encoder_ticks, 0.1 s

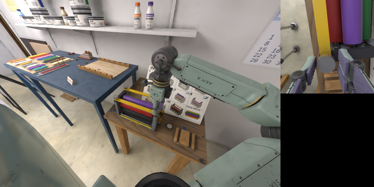R joints 43 107 -61 124 -59 103 -1, 531 139 1006, 0 0 -100, 100 0 0, 36. Torso joints 616. Base. Head 32 39. Camera 228 45 1356, 65 41 -64, 53 -85 0
2533,3266,1353,3460,1374,3217,2040,36,616,0,0,2048,2412,2497

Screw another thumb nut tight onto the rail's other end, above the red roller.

2532,3262,1356,3460,1373,3221,1713,36,615,0,0,2048,2412,2497
